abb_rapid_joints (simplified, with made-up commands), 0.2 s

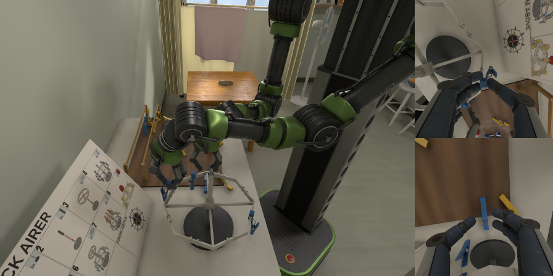R joints -14 -1 113 -31 -87 -130, 487 -174 73, 0 2 -100, -76 66 1, 28, tips 0 -23 145, 12 22 147, -12 22 147. L joints -27 42 63 21 -70 148, 672 -126 158, 0 -1 -100, 52 -86 1, 6, tips 0 13 144, 12 -10 146, -12 -11 146. Torso joints 640. Base. Camera 899 302 662, -53 -61 -58, -77 64 3
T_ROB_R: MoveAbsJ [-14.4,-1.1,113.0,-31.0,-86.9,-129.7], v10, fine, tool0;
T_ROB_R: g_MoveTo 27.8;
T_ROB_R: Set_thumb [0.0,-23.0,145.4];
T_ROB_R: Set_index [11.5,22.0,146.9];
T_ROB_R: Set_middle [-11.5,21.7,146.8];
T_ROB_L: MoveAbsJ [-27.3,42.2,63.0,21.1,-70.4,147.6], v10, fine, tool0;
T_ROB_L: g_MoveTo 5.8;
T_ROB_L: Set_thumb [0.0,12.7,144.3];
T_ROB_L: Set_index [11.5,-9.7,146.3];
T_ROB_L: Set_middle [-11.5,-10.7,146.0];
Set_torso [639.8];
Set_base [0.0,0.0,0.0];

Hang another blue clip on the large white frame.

T_ROB_R: MoveAbsJ [-14.9,-1.1,112.6,-31.5,-86.5,-130.2], v20, fine, tool0;
T_ROB_R: g_MoveTo 27.3;
T_ROB_R: Set_thumb [0.0,-22.4,145.3];
T_ROB_R: Set_middle [-11.5,21.8,146.7];
T_ROB_L: MoveAbsJ [-27.3,42.0,62.9,20.9,-70.2,147.7], v20, fine, tool0;
T_ROB_L: g_MoveTo 0.0;
T_ROB_L: Set_thumb [0.0,6.5,141.9];
T_ROB_L: Set_index [11.5,-3.6,144.1];
T_ROB_L: Set_middle [-11.5,-4.9,143.8];
